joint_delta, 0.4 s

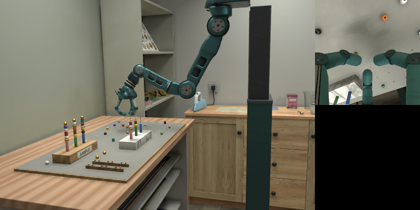R joints -8 21 98 15 -82 160, 536 89 97, -1 0 -100, -86 -51 1, 25, tips 0 -21 136, 18 10 136, -18 10 136. Torso joints 763. Base. Camera -104 1545 405, 31 -94 -16, -95 -31 -3

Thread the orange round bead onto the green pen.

R573524352486630499501t500501500i499500500m501500500 B500500500
